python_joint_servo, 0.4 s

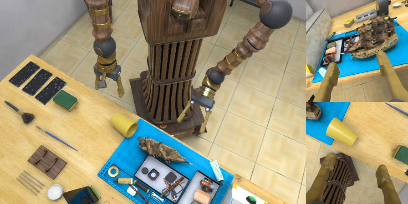R joints 150 13 -18 137 112 3 80, 334 -358 191, 15 -8 -99, -55 -84 -2, 85. L joints 104 -6 29 101 166 -50 -33, 517 -77 125, 67 -60 -44, -69 -72 -8, 80. Torso joints 412. Camera 884 -325 1036, -47 12 -87, 22 98 2
right.servo_j([2.626, 0.219, -0.308, 2.388, 1.951, 0.046, 1.390])
right.gripper.move(0.085)
left.servo_j([1.823, -0.105, 0.510, 1.758, 2.894, -0.874, -0.573])
left.gripper.move(0.080)
torso.move(0.412)

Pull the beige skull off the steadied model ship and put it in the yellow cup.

right.servo_j([2.553, 0.307, -0.132, 2.285, 1.876, 0.268, 1.187])
